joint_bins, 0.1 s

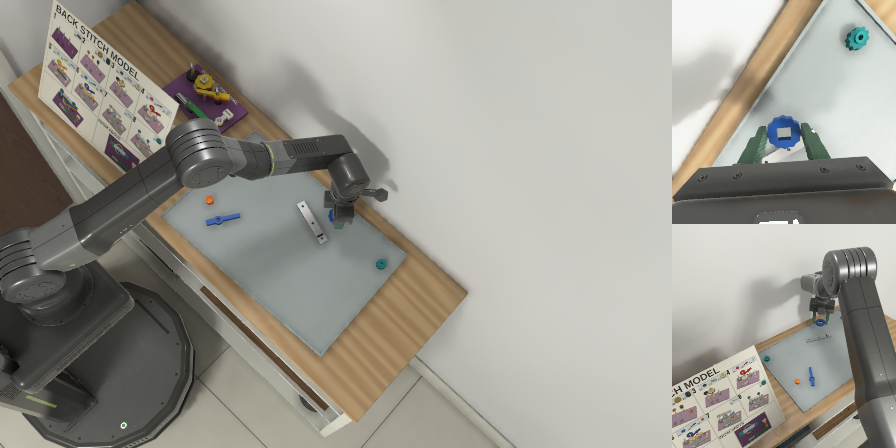R joints 23 67 48 0 65 23, 667 -324 913, 0 0 -100, -72 -70 0, 48. Torso joints 539. Base. Camera 96 -619 2376, 35 18 -92, 67 -73 11

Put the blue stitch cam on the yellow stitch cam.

121 123 137 128 124 128 89 128 128 128 128
